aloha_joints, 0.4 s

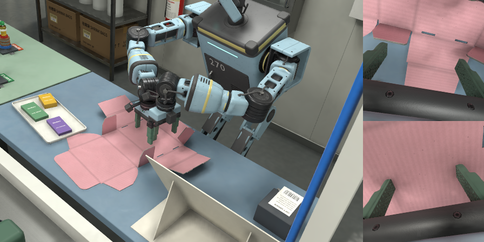R joints 113 11 -99 78 87 -79 67, 537 -22 15, 0 0 -100, 1 -100 0, 96. L joints 112 22 -80 75 83 -97 -38, 591 129 112, 0 1 -100, -100 0 0, 107. Torso joints 400. Base. Camera 1375 912 933, -62 -55 -56, -72 68 12
[1.956, 0.388, -1.399, 1.311, 1.455, -1.693, -0.657, 0.97, 1.964, 0.199, -1.728, 1.363, 1.527, -1.385, 1.163, 0.87, 0.400, 0.000, 0.000, 0.000]

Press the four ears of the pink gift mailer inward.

[1.931, 0.270, -1.411, 1.023, 1.407, -1.634, -0.827, 1.00, 1.938, 0.196, -1.740, 1.346, 1.515, -1.358, 1.144, 0.87, 0.399, 0.000, 0.000, 0.000]
